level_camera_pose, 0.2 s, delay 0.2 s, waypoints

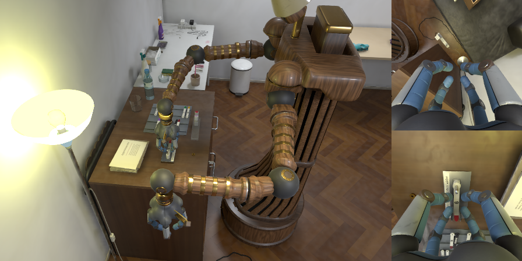R -153 1163 1160, 0 100 -1, -66 1 75, 35, tips 0 -27 179, 28 0 179, 0 27 179, -27 0 179. L -109 1044 602, 0 100 0, 3 0 -100, 33, tips 0 26 179, 26 0 179, 0 -26 178, -27 0 179. Base. Camera 2062, 0 67 74, 100 0 0
R462791540500600499434501575035t500500500i500500500m500500500r500500500 L473761400500600500503500400033t500500500i500500500m500500500r500500500 B500500500

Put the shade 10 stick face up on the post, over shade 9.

R462783540i499500500m500500499 Lt500499499i500499500
